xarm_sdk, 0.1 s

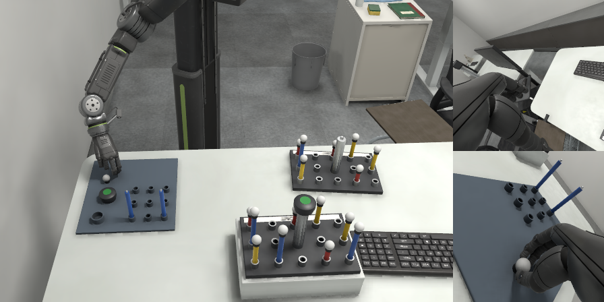R -96 -546 22, 0 0 -100, 82 -57 0, 15, tips 13 26 104, 20 54 105, 5 52 104, -8 34 54, -18 33 49. L 564 -68 613, 0 0 -100, -100 0 0, 81, tips 13 10 103, 18 -89 104, 3 -90 105, -11 -90 102, -24 -88 86. Base. Camera 677 -1301 957, -35 68 -64, 89 46 1
right.set_servo_cartesian([-96.2, -545.9, 21.7, 179.9, 0.1, 55.6])
right.set_gripper_position(155)
right.move_thumb(12.7, 26.0, 103.6)
right.move_index(19.7, 54.1, 104.8)
right.move_middle(5.2, 52.5, 104.5)
right.move_ring(-7.9, 33.6, 53.7)
right.move_little(-17.8, 32.9, 48.6)
left.set_servo_cartesian([564.1, -67.5, 612.9, 179.9, 0.2, -90.0])
left.set_gripper_position(850)
left.move_thumb(12.6, 10.3, 103.3)
left.move_index(17.8, -89.1, 104.3)
left.move_middle(3.3, -89.5, 105.2)
left.move_ring(-10.6, -90.1, 102.1)
left.move_little(-23.6, -87.9, 85.7)
base.move(0.0, 0.0, 0.0)

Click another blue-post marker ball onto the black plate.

right.set_servo_cartesian([-79.5, -552.1, 36.6, 180.0, 0.0, 57.1])
right.set_gripper_position(0)
right.move_thumb(14.3, 37.6, 100.0)
right.move_index(18.7, 47.8, 103.0)
right.move_middle(5.1, 46.2, 102.7)
right.move_ring(-8.0, 33.7, 52.0)
right.move_little(-16.8, 32.9, 46.7)
left.set_servo_cartesian([564.2, -67.6, 613.0, 179.8, 0.2, -90.0])
